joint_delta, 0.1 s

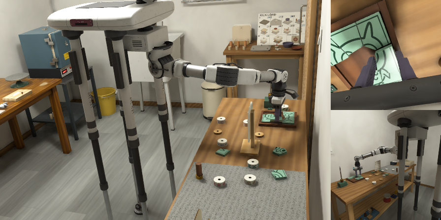R joints 15 90 -106 85 -89 75 69, 748 253 47, 0 -1 -100, 2 -100 1, 40. Torso joints 654. Base. Camera 1110 -1451 877, -47 78 -40, 87 48 -10

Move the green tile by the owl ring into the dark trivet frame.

R499497498498498497499490 B500500500
